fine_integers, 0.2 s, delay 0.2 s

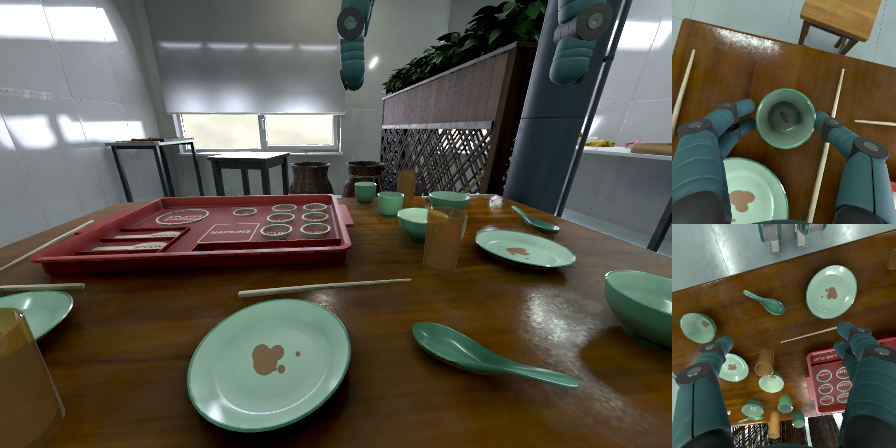R 378 -77 1000, -2 0 -100, 10 100 0, 116, tips 0 -67 146, 12 66 147, -12 66 147. L 410 485 802, -12 48 -87, 97 26 1, 64, tips 0 41 146, 12 -40 147, -12 -40 147. Base. Head 0 21. Camera 190 0 958, 94 0 -35, 0 -100 0
37808,-7726,99973,-1497,-31201,23,11608,0,-6738,14608,1152,6580,14725,-1152,6580,14725,40976,48494,80238,-16486,-21437,-4406,6351,0,4082,14571,1151,-3978,14685,-1152,-3978,14685,0,0,0,-15,3593

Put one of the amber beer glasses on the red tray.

45285,-10673,97789,-9312,-28957,-458,8941,0,-5577,14555,1151,4805,14671,-1152,4806,14671,40978,48425,80017,-16485,-21432,-4399,3751,0,1217,13818,1151,-1717,14231,-1152,-1690,14229,1,-2,0,-26,3592
